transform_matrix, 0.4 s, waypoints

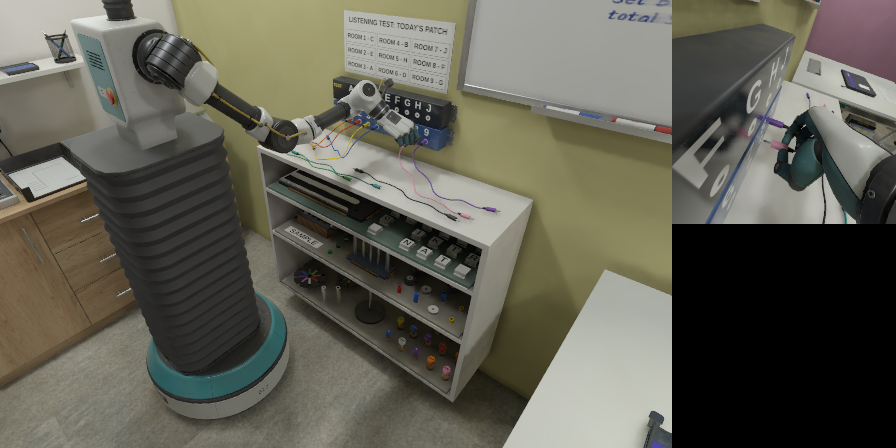R 616 -452 956, 38 -10 -92, -2 -99 10, 1, tips 17 35 106, 19 55 108, 6 45 62, -10 43 56, -22 42 50. Base. Camera -459 -1155 1549, 58 57 -58, 68 -73 -3
matrix: 0.923 -0.021 0.384 0.616 0.020 -0.994 -0.103 -0.452 0.384 0.103 -0.918 0.956; gripper: 0.001; thumb: 0.017 0.035 0.106; index: 0.019 0.055 0.108; middle: 0.006 0.045 0.062; ring: -0.010 0.043 0.056; little: -0.022 0.042 0.050
base: 0.000 0.000 0.000

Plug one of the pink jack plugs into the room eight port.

matrix: 0.923 -0.021 0.385 0.623 0.020 -0.995 -0.102 -0.452 0.385 0.102 -0.917 0.955; gripper: 0.000; thumb: 0.019 0.044 0.101; index: 0.021 0.045 0.102; ring: -0.011 0.044 0.055
